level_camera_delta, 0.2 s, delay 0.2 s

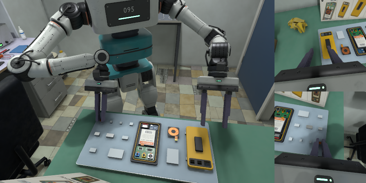R -189 548 512, -10 85 -52, -98 0 18, 13. L 248 493 414, -11 79 -61, -98 0 19, 62. Base. Camera 585, -3 62 78, 100 6 0

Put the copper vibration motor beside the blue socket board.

R501495500500500500495 L500500500 B500500500
